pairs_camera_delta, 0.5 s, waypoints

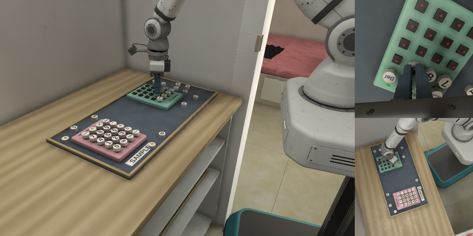R -73 -103 1010, -4 86 51, -2 -51 86, 5. Base. Camera 482, 4 -86 -51

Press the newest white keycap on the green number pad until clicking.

position x=+1 y=-9 z=-4 rotation rx=-0.3 ry=-0.2 rz=-0.6 grip=+25 | base forward=+0 left=+0 turn_left=+0.0
